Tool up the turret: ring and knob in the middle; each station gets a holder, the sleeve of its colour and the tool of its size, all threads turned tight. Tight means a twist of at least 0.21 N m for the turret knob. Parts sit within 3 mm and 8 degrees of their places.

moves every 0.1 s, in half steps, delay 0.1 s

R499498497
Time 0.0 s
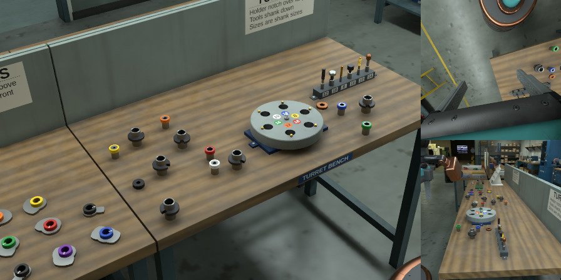C535 R701695668500600499412500453110

B501504500
B505514500
B509528500
B513542499
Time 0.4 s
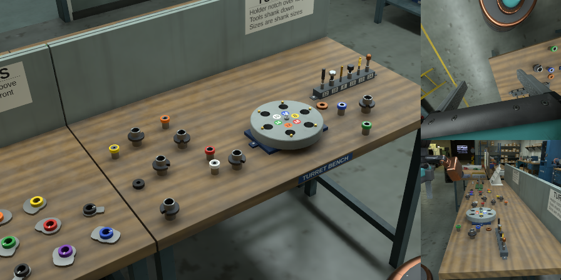C535 R698695667500600499412499453110

B516552499
B519558499
B519559500
B519557500
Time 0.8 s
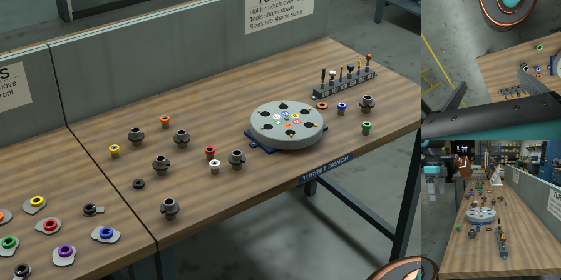C535 R675695663500600499412500453110

B517552500
B514543500
B509530500
B505516500
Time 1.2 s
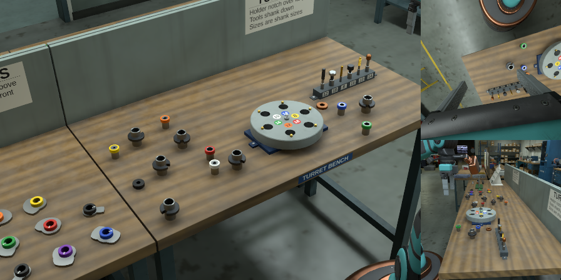C535 R654695659500600499412500453110

hold
hold
hold
hold
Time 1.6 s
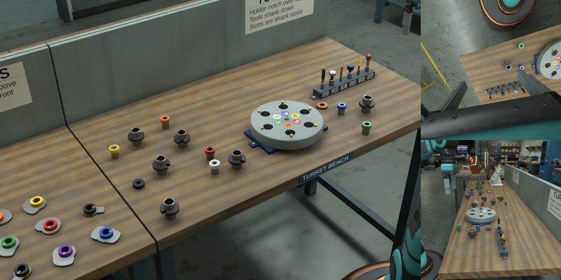C535 R652695659500600499412500453110

hold
R488510501
R473526504502500501500
R449552511
R431570515
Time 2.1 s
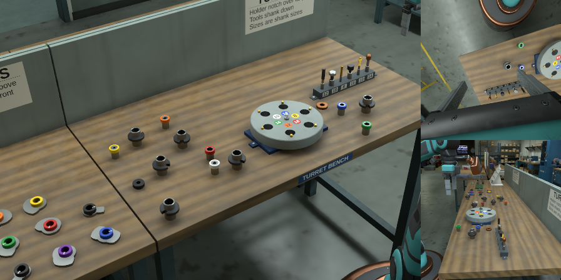C535 R650697659500600499412500453110

R420584518
R414590520
R414592520
R413592522
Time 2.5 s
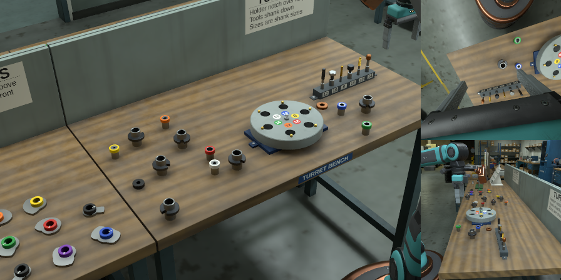C535 R638711663500600500412500453110

R413590522
R412590521
R413590519
R414592520
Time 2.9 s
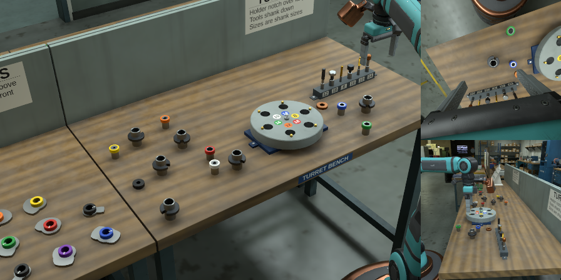C535 R623727667500600500412500453110

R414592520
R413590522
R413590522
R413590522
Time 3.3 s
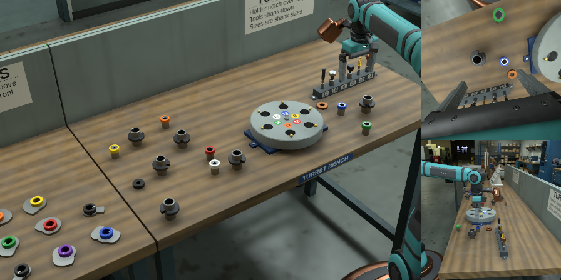C535 R610741670500600500412500453110

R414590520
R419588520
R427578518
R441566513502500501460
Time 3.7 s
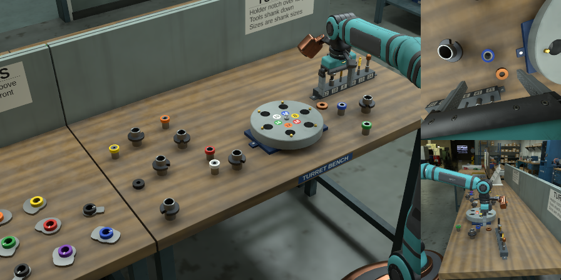C535 R594759675500600500412500453110

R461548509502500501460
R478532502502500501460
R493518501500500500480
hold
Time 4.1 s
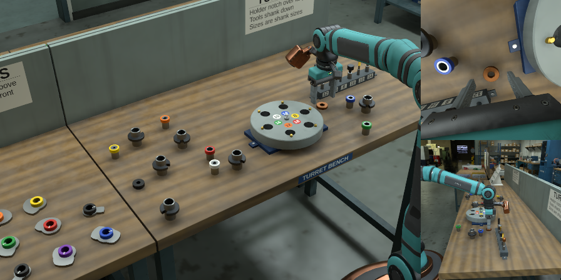C535 R586769677500600500412500453062

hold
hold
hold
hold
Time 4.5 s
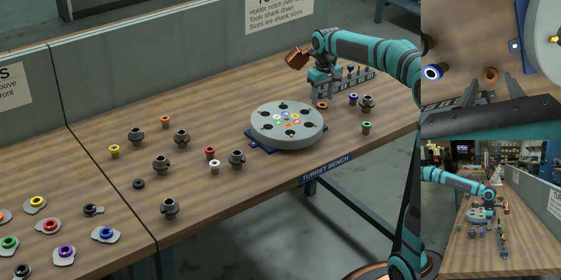C535 R585770677500600500412500453056

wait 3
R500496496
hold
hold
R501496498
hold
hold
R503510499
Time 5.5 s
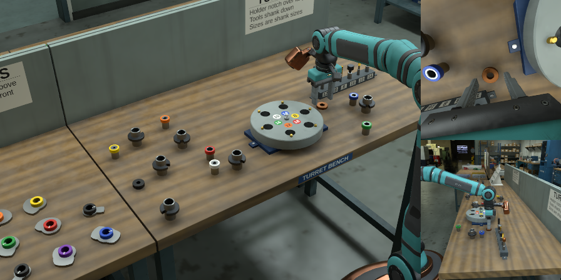C535 R585769677500600500412500453056

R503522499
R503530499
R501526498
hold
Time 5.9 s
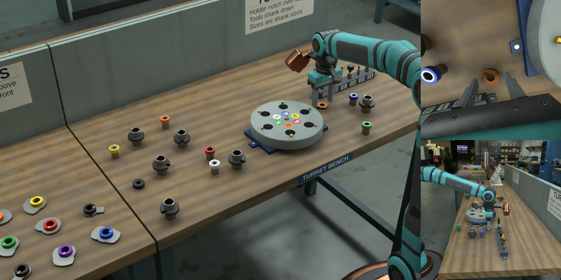C535 R586773677500600500412500453056

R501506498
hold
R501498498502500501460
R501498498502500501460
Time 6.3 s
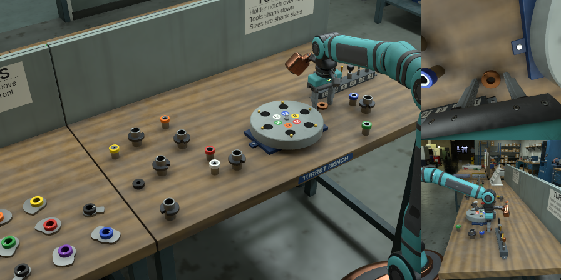C535 R586775677500600500412500453056

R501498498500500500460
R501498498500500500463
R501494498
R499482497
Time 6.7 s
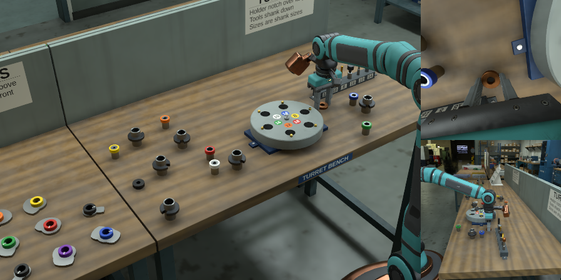C535 R586775677500600500412500453038

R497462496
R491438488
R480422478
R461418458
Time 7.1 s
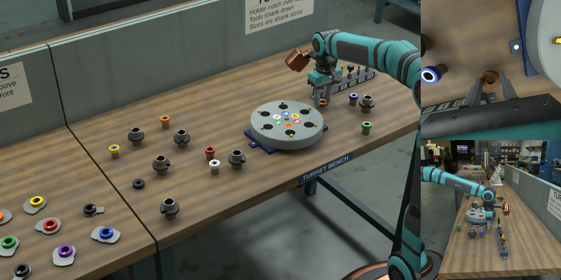C535 R585770676500600500412500453038

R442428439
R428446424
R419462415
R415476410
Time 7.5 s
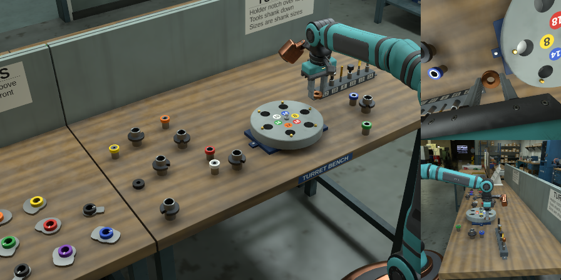C535 R577758668500600501412501453038

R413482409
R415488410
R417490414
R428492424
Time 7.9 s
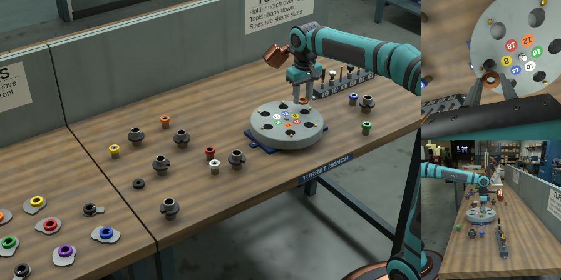C535 R562755653501600501412501453038

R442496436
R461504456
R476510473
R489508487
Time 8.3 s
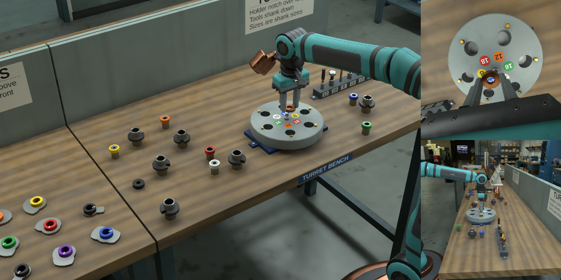C535 R551754641500600501412501453038

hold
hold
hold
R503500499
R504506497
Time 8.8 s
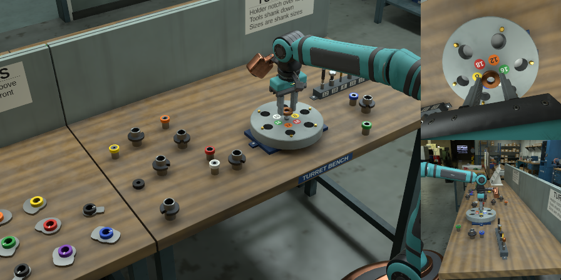C535 R550756640500600501412500453038

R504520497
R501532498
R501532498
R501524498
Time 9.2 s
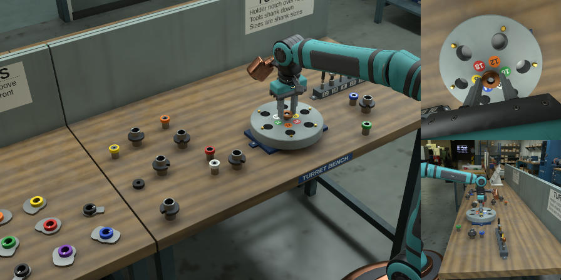C535 R550759640500600501412500453038

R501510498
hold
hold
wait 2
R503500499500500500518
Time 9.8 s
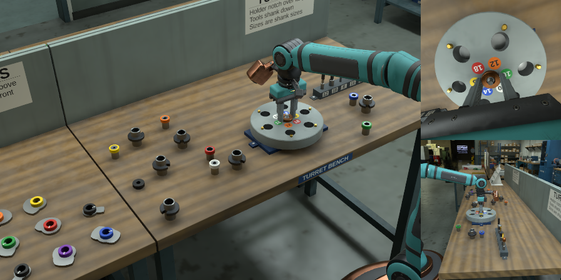C535 R550762640500600501412500453038

hold
hold
R501498498
R501486498
R501468498
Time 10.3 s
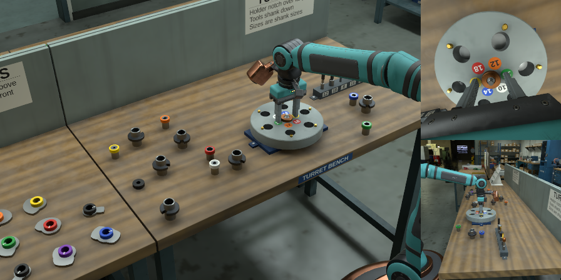C535 R550762640500600500412500453056

R496438495500498500495
R483408489
R459402475500494500500
R429422459500488500500
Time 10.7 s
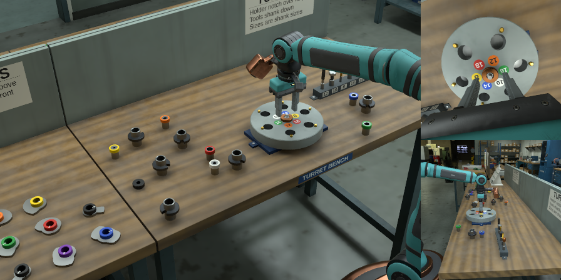C535 R549754639500600500412500452051

R403456443500484500500
R387486436500480500500
R383502431499480502500
R382510431499478502500
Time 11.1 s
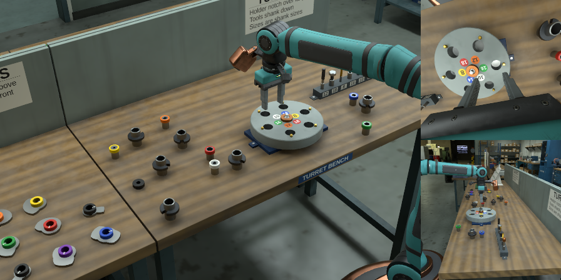C535 R535744631501600501416501445051

R382512431499478502500
R381512432499478502500
R381512431499478502500
R380512431499478502500
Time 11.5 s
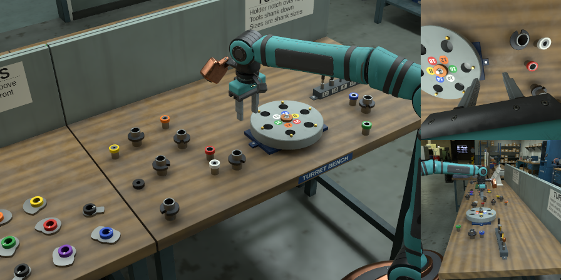C535 R514746620500600501424501435051

R381510431499478501500
R382510431499478501500
R382512433499478501500
R381512432500478500500
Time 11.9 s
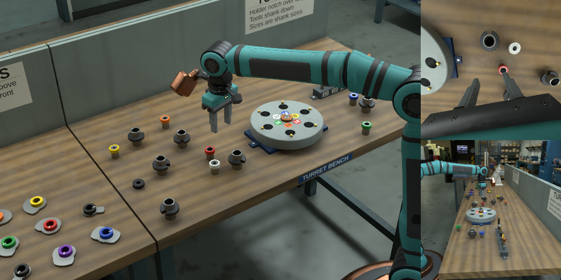C535 R494748608500600500433501426051

R381510432500480500500
R380510431498480501500
R383510432498478501500
R383510433499478503500
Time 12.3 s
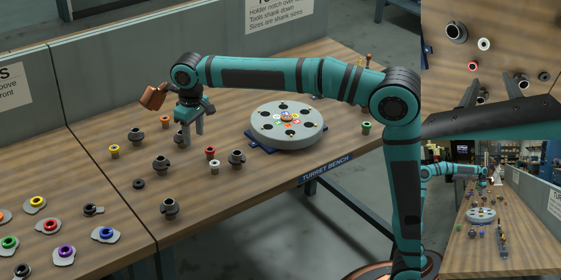C535 R473750597501600501443501418051

R383510433499478503500
R383510432499478503500
R386520433500480500500
R392534436500484500500
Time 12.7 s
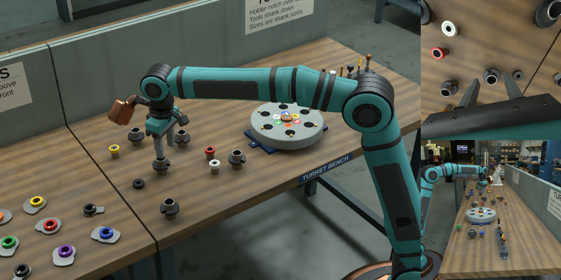C535 R452752586500600501455501411051

R409552447500488500500
R437566462498492501500
R465566480
R487552490
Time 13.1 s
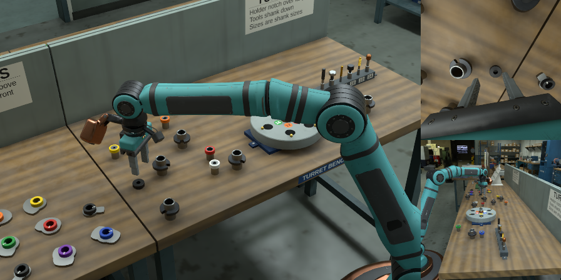C535 R436761576501600501462501407051

R497532497
hold
R502502499501500502500
hold
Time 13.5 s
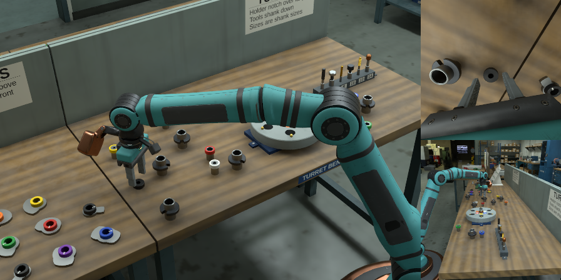C535 R434768575501600500463500407051

hold
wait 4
R504496500
hold
hold
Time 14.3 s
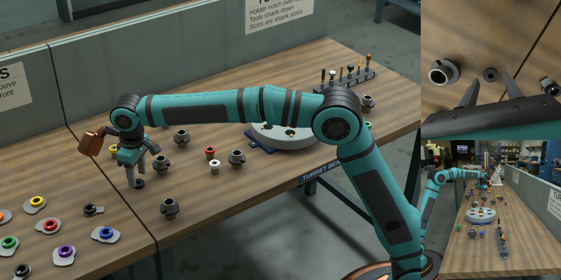C535 R434768575500600500463500407051

hold
hold
R504510499
R504524499
R504532499
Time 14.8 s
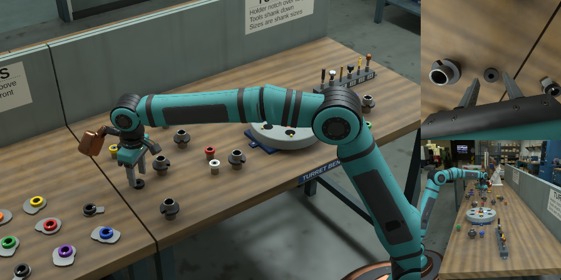C535 R434769575500600500463500407051

R502528499
R502516499
hold
hold
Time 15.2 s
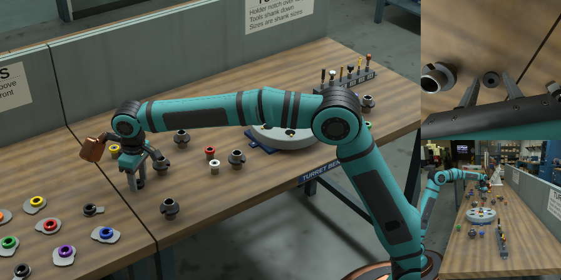C535 R434774575500600500463500407051

R502496499500500500460
R502496499500500500460
R502496499500500500460
R504498499500500500466
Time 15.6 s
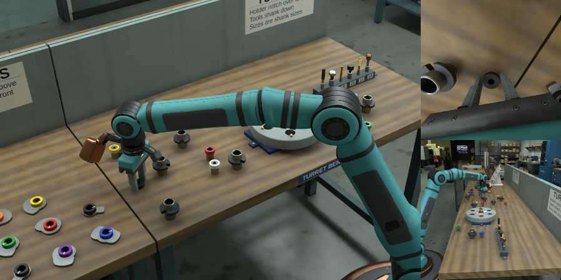C535 R434774575500600500463500407034

R504494499
R504476499500498500500
R507452501500496500500
R521418509500490500500
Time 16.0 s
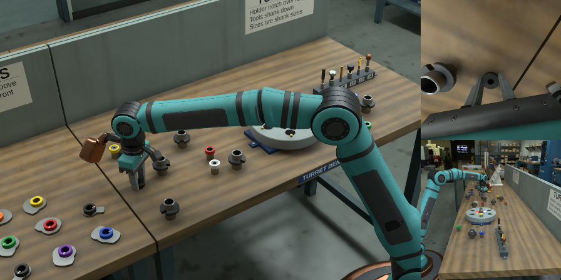C535 R434774575500600500463500407033

R538396520501482502500
R566400535500472500500
R590420548500462500500
R610450558500456500500
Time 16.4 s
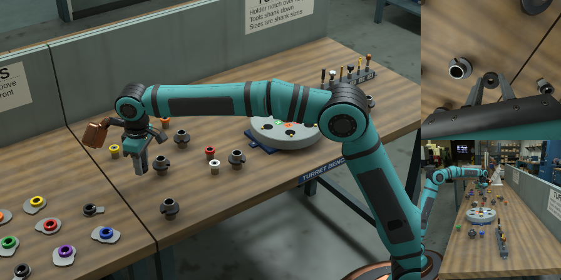C535 R439759578500600500472500404033

R619472565500454500500
R624488566500454500500
R624494566500454500500
R625496567500452498500
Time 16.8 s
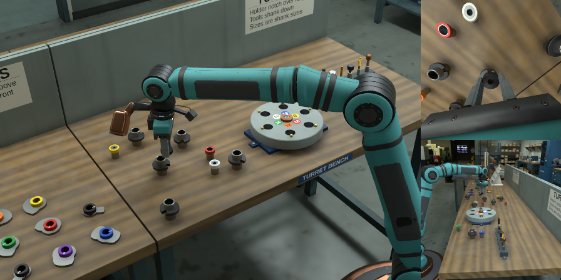C535 R458753589500600500498500400033

R624496567502452498500
R624496567502452498500
R623496566502454500500
R624494568500454500500
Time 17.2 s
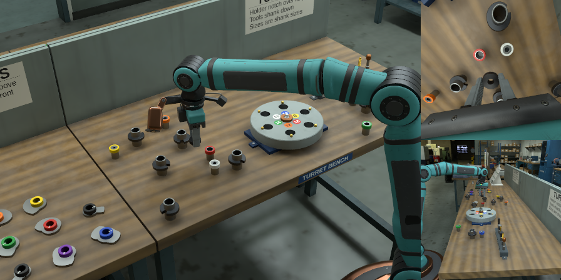C535 R479753600500600500526500404033

R624494568500452500500
R625496568501452498500
R625496568501452498500
R626496567501454498500
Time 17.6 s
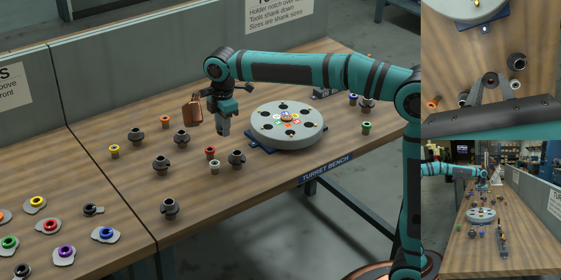C535 R500753612499600500553500415033

R624496568501454498500
R624496568501452498500
R624496567501454499500
R622496568501458499500
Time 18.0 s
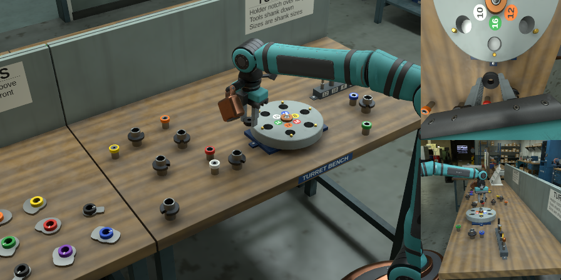C535 R521753623499600500574500433033

R621496565502466499500
R609496561502476499500
R594500551501486497500
R566504536
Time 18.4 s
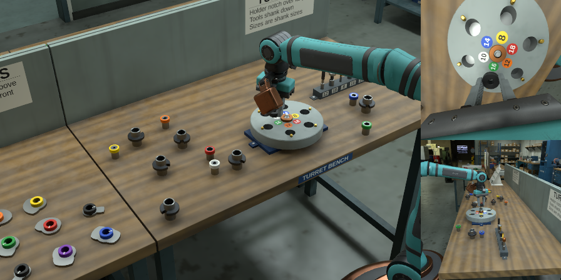C535 R541753635499600500587501451033

R541510521
R519508510
R506504503500500500500
R503498501
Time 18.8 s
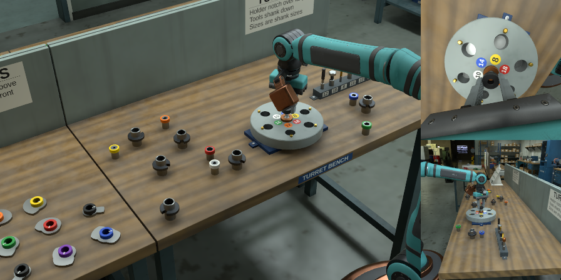C535 R550754639500600500588500453033

hold
hold
R501504497
R501510497
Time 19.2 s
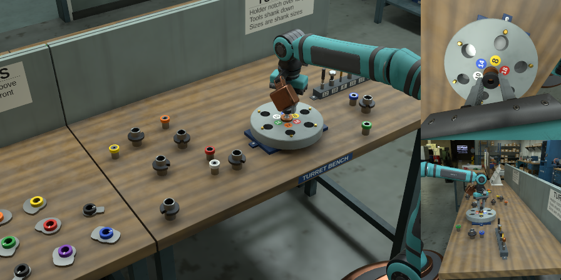C535 R550754640500600500589500453033

R501512497
R501510497
R501506497
R501504497500506500500
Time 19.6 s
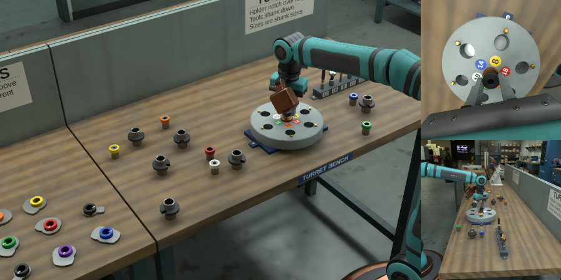C535 R550757639500600500588500453033

R502502499500542500500
R502502499500586500500
R500502500501618502500
R502502499501630502500
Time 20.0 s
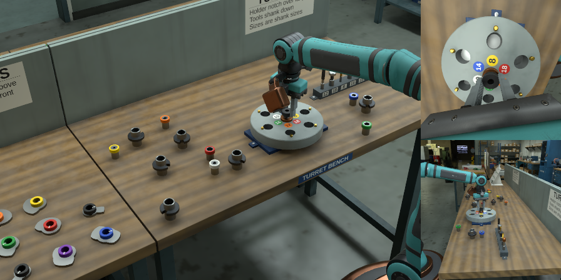C535 R550757640500600500571500430033

R501502498502632501500
R501502498499634502500
R501502498499634502500
R500500500500634502500
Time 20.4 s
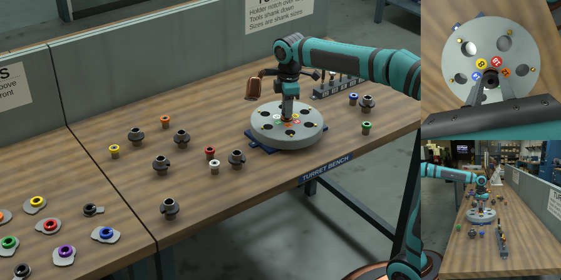C535 R550757640500600500501500400033

R502500500500632502500
R502500499501632502500
R502500499501632502500
R502500499500634500500
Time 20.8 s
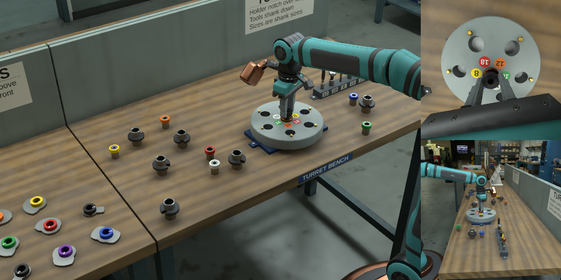C535 R550757640500600500430500428033

R501500498500634500500
R501500498500632500500
R501500498499632502500
R502500498500632502500
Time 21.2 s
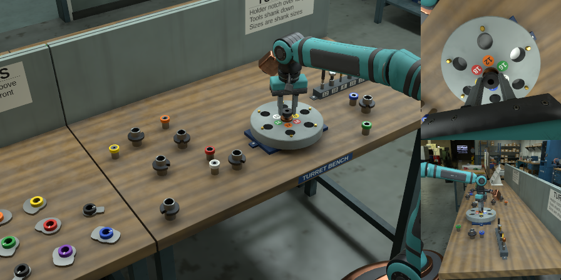C535 R550757640500600500400500499033

R502500498500632502500
R501500498500632500500
R501500497500632500500
R500500497500632500500
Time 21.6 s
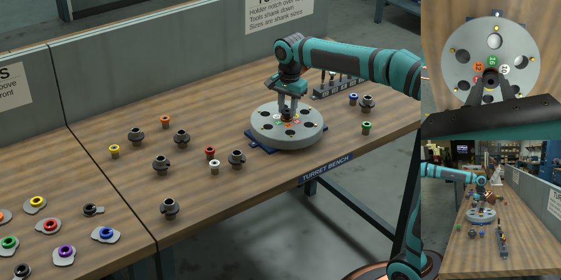C535 R550757640500600500428500570033

R501500498500632500500
R501500498500632500500
R501500498499632502500
R500500498500626502500
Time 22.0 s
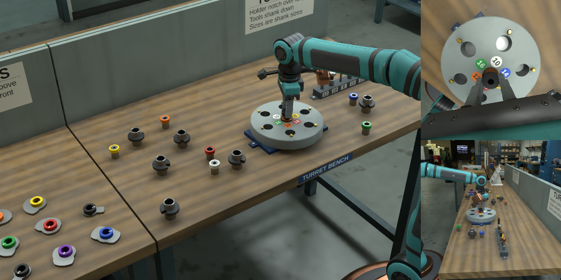C535 R550757640500600500499500600033

R500500498500590502500
hold
hold
R502500499500502500500
